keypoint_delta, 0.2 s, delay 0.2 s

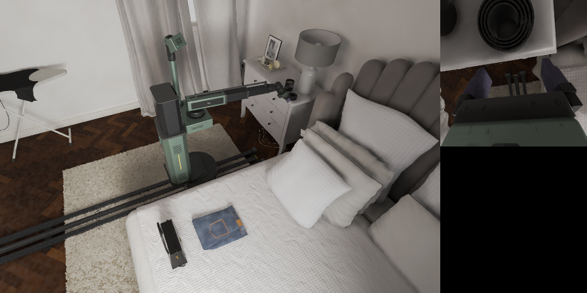R 605 1359 1912, 52 82 24, 42 0 -91, 94. Base. Camera 1756, 0 73 69, 100 0 0

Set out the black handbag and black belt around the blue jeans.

R557500526499500500500500501 B500500500
